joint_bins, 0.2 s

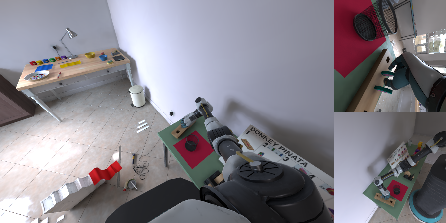R joints 34 31 46 71 -92 -143, 493 -382 59, 47 18 -87, -35 94 0, 18, tips 15 23 124, 15 68 125, 6 43 74, -10 40 66, -22 39 59. Torso joints 445. Base. Head -25 46. Camera 65 -39 769, 63 -29 -72, -42 -91 0

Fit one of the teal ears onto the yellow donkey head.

128 128 128 128 128 128 34 128 129 128 128 126 128 128 128 128 128 128 128 128 128 128 128 128 128 128 128 128
